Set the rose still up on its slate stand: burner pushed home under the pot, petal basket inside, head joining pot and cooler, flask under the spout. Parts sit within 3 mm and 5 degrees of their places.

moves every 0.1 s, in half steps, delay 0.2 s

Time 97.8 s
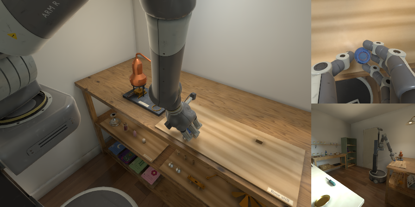C537 R535628373537589527563497422035t500469676i530507679m500527678r470508677e498478312

Rt500506499
R500498500
R500486498
R498470498
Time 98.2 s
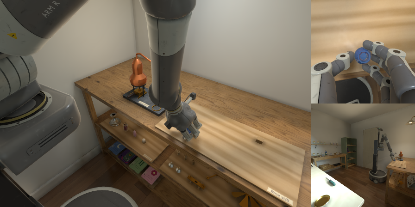C537 R535628373537589527563497422035t500469676i530507679m500527678r470508677e497478312

R498450500
R500438500
R500446500
R500464500
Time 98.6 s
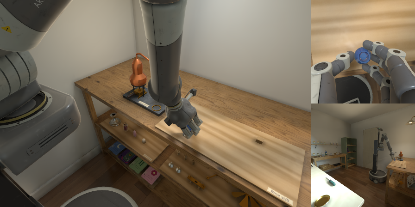C537 R535620373537589527563497422035t500469676i530507679m500527678r470508677e490468315

R502482500
hold
hold
R487502511
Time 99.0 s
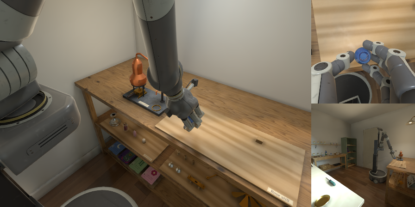C537 R535613373537589527563497422035t500469676i530507679m500527678r470508677e486464316

R470504524
R447508540
R431512551498498500500
R424512557
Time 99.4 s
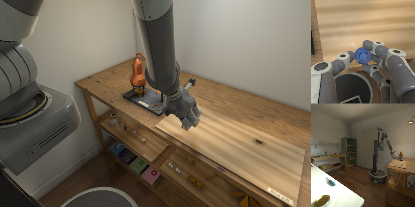C537 R530614377537589527563497422035t500469676i530507679m500527678r470508677e486464319

R420512562
R420512562
R420512562e514520561
R420512562e513522565
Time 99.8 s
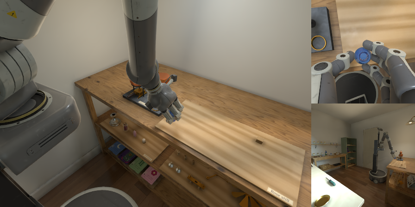C537 R513617390537589526563496423035t500469676i530507679m500527678r470508677e489466331

R426514561498500500500e509524572
R450514566
R477514572
R507514566
